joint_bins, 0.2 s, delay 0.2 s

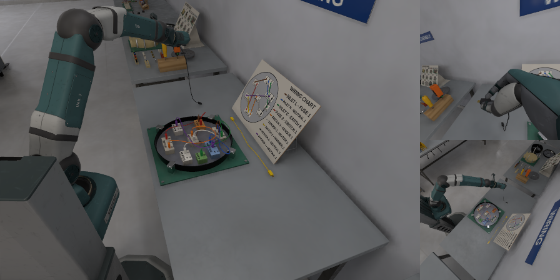R joints 20 32 80 8 64, 784 -223 362, 72 32 -62, 41 -91 0, 1, tips 15 36 124, 16 60 126, 6 44 64. Torso joints 625. Base. Camera -364 -398 766, 76 2 -65, 2 -100 0

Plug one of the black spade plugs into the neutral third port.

138 117 127 142 125 0 128 128 128 128 128 128 128 128 128 128 128 128 128
